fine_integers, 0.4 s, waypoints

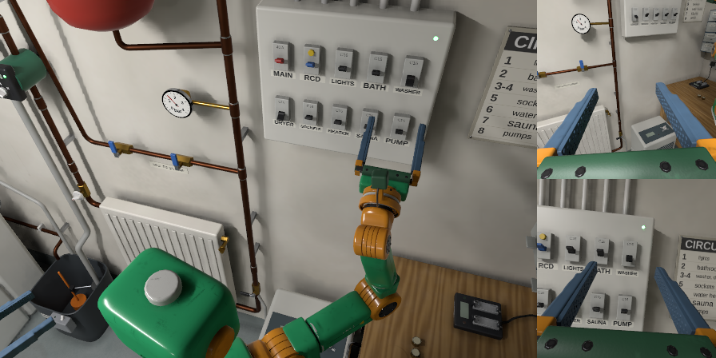R 227 -510 1524, 66 -66 35, -71 -71 1, 80. L 327 211 1294, 37 -92 -7, -92 -38 6, 80. Camera -239 -40 2007, 66 -29 -70, -44 -90 -4
22690,-51036,152447,13836,-5680,19973,8000,32659,21058,129386,15650,-9935,14043,8000

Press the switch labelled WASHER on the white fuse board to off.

done
